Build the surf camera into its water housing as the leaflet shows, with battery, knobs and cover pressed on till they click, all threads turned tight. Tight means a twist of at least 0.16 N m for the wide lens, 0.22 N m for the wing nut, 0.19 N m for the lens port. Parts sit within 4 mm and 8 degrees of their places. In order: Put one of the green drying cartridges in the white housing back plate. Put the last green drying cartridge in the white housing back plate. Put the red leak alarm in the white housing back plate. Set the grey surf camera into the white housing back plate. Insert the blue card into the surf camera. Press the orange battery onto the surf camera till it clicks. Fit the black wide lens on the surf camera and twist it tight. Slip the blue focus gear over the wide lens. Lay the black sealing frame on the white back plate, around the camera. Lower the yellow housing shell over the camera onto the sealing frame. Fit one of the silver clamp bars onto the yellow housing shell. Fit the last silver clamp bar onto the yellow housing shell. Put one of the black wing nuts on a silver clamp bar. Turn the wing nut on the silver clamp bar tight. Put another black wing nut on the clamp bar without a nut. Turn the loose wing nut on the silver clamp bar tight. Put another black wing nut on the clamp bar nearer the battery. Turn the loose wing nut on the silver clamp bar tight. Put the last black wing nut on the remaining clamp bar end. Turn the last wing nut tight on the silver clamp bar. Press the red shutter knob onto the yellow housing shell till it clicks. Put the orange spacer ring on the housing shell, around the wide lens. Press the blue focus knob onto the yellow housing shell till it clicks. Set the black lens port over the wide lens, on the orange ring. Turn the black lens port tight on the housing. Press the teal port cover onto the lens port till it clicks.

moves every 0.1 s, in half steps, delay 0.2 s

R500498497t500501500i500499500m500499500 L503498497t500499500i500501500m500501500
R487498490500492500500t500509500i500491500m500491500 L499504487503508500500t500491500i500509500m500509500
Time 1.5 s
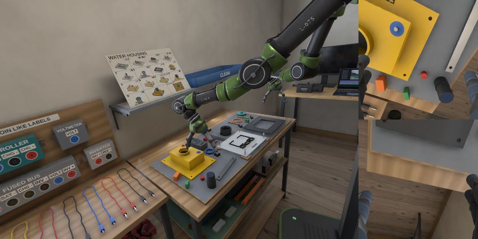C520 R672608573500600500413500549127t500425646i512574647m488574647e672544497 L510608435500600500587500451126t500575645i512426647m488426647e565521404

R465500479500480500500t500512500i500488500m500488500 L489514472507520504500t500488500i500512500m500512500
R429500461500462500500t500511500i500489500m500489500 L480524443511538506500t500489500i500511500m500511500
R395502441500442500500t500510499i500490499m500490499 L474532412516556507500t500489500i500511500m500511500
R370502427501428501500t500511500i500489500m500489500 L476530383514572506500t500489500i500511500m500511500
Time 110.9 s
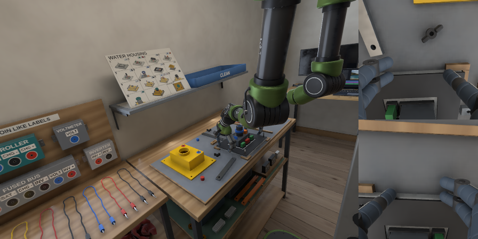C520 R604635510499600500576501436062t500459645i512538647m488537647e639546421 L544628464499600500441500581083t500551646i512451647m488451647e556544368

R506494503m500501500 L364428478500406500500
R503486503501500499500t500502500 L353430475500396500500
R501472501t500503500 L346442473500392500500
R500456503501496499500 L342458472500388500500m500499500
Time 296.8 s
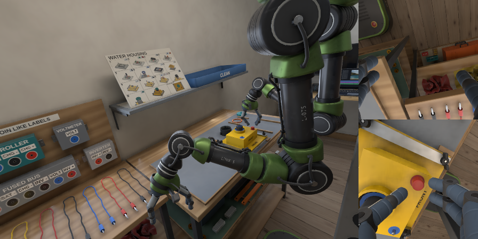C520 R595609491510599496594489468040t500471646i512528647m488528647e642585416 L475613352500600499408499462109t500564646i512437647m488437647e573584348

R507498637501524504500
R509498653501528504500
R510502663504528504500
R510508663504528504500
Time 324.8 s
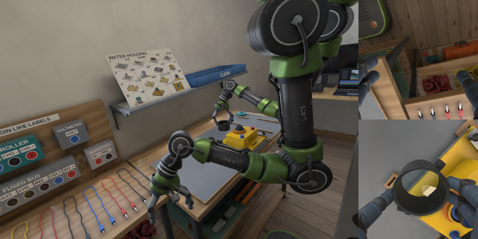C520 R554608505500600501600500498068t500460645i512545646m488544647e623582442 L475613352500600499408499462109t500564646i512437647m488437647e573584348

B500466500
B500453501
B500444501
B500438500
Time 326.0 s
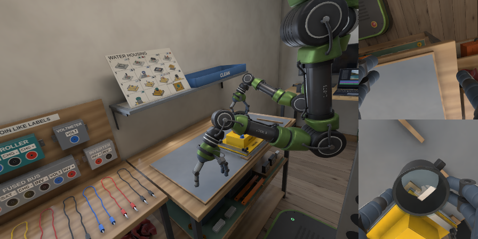C520 R594609540500600500600500498068t500460645i512545646m488544647e663582477 L515613387499600498408499462109t500564646i512437647m488437647e613584383

hold
hold
hold
hold
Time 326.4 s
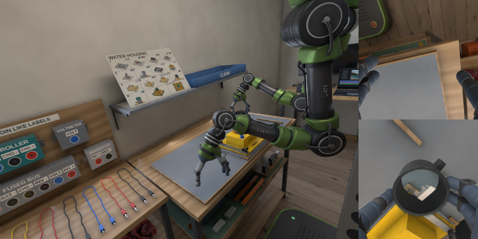C520 R593608539501600501600499499068t500460645i512545646m488544647e662582477 L514613386500600499408499462109t500564646i512437647m488437647e613584383

R500486480500492500500 B500500500
R490470453500482500500
R473446414500466500500
R460430384500454500500
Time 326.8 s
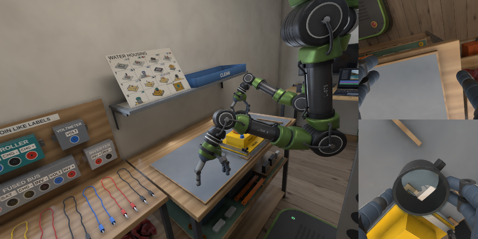C520 R593608539500600500600500500068t500460645i512545646m488544647e663583476 L515613387500600499408499462109t500564646i512437647m488437647e613584383

R450426360500442500500
R446436347500436500500
R442456337499432499500
R440480336499432499500
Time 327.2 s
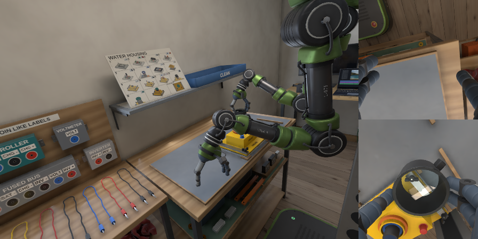C520 R587598520500600501597499525068t500460645i512545646m488544647e660583473 L515613386500600499408499462109t500564646i512437647m488437647e613584383

R446504350499438499500
R456524374500448500500
R473542417500466500500
R486550455
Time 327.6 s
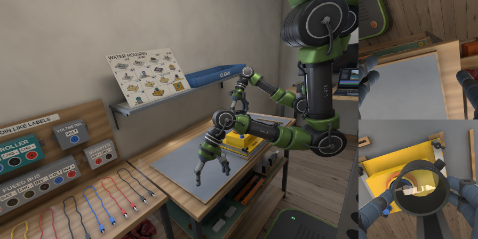C520 R578595496501600502582498558068t500460645i512545646m488544647e657583469 L515613386500600499408499462109t500564646i512437647m488437647e613584383

R497538483
hold
R501508499
R501500499499500501500
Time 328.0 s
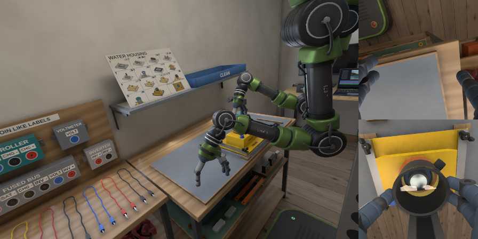C520 R575602488501600502575498567068t500460645i512545646m488544647e659583467 L515613386500600499408499462109t500564646i512437647m488437647e613584383

hold
hold
R503498500
R503500500
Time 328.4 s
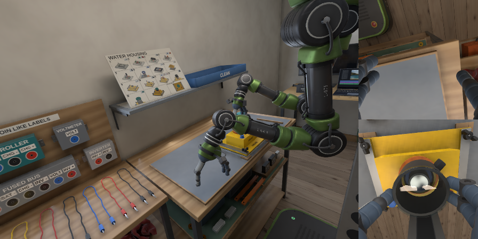C520 R575602488500600501575499567068t500460645i512545646m488544647e659583467 L515613386500600499408499462109t500564646i512437647m488437647e613584383

R500502500
R499506499
R499506499
R500508497
R501508499
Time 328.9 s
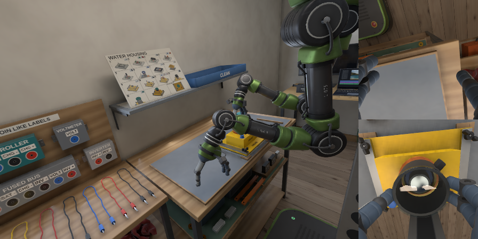C520 R574603488500600501575499567068t500460645i512545646m488544647e659583467 L515613386500600499408499462109t500564646i512437647m488437647e613584383

R501510499
R501508499
R501506499
R501506499
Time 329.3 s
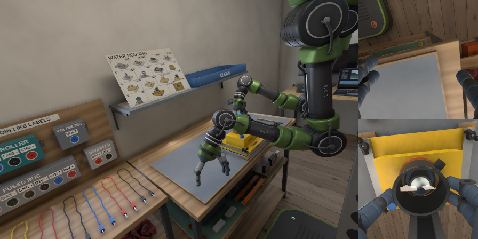C520 R574605488500600501575499567068t500460645i512545646m488544647e660583466 L515613386500600499408499462109t500564646i512437647m488437647e613584383

hold
hold
hold
Rt500517497i500485499m500485499
Rt500499500i500500501m500500501
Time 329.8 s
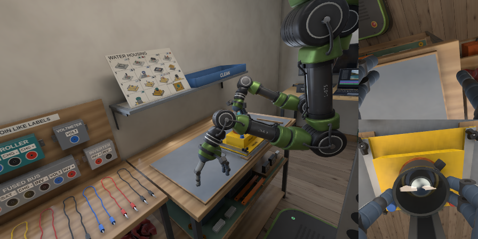C520 R574605487500600501575499567071t500459645i512546647m488546647e660583466 L515613386500600499408499462109t500564646i512437647m488437647e613584383

Rt500499500i500501500m500501500
Rt500498500i500502500m500502500
Rt500497500i500503500m500503500
Rt500489500i500507500m500507500
Rt500481501i500515500m500516500
Ri500512500m500513500
Ri500506499m500506499
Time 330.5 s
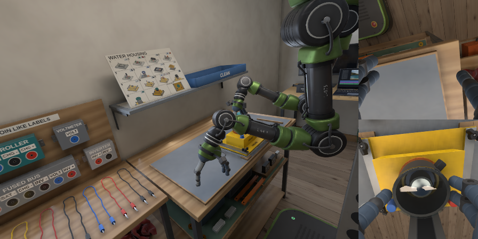C520 R574606487500600501575499567090t500448645i512554647m488554647e660584466 L515613386500600499408499462109t500564646i512437647m488437647e613584383

hold
R503498500
R503496500
R500500520497500503500
R494508554490500507500
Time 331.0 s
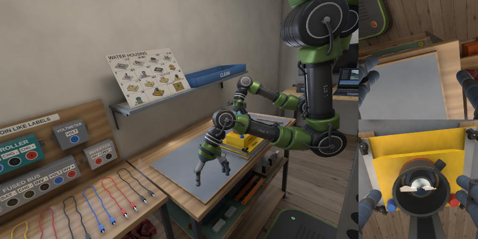C520 R574606487500600501575499567105t500438646i512560646m488560646e660584466 L515613386500600499408499462109t500564646i512437647m488437647e613584383

R496516583487500510500
R503522599
R523522596494500506500
R544518583
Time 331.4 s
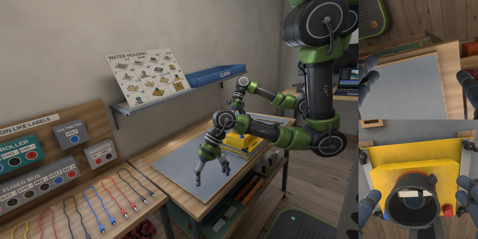C520 R573608498497600496575505566105t500438646i512560646m488560646e658583470 L515613386500600499408499462109t500564646i512437647m488437647e613584383

R565514565
R578508544
R583502521
R585500500
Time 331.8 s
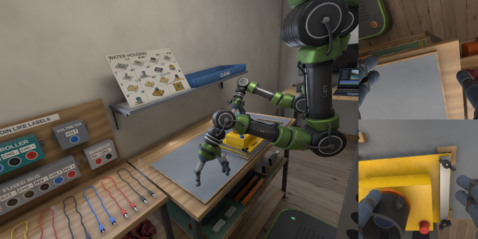C520 R581610510495600495574507566105t500438646i512560646m488560646e661583472 L515613386500600499408499462109t500564646i512437647m488437647e613584383

R581500476
R575500456t500501500i500500501
R558498439
R541498425
